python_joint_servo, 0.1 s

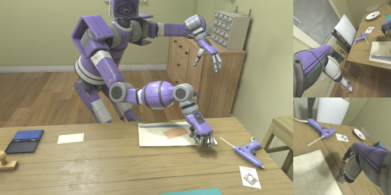R joints 81 12 -20 67 7 -77 27, 709 -205 35, 0 0 -100, 97 -25 0, 17, tips 17 24 107, 17 68 108, 6 44 67, -10 41 60. L joints 121 43 -71 113 61 -92 65, 554 119 234, 0 0 -100, -100 0 0, 96, tips 15 12 123, 21 -106 124, 4 -106 125, -13 -107 122. Torso joints 328. Camera 949 -899 612, -53 71 -47, 79 61 3
right.servo_j([1.408, 0.211, -0.341, 1.171, 0.124, -1.338, 0.467])
right.gripper.move(0.017)
right.move_thumb(0.017, 0.024, 0.107)
right.move_index(0.017, 0.068, 0.108)
right.move_middle(0.006, 0.044, 0.067)
right.move_ring(-0.010, 0.041, 0.060)
left.servo_j([2.114, 0.744, -1.241, 1.966, 1.065, -1.610, 1.130])
left.gripper.move(0.096)
left.move_thumb(0.015, 0.012, 0.123)
left.move_index(0.021, -0.106, 0.124)
left.move_middle(0.004, -0.106, 0.125)
left.move_ring(-0.013, -0.107, 0.122)
torso.move(0.328)

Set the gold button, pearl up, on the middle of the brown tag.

right.servo_j([1.267, 0.254, -0.336, 1.461, 0.157, -1.464, 0.460])
right.gripper.move(0.014)
right.move_thumb(0.017, 0.027, 0.106)
right.move_index(0.017, 0.066, 0.107)
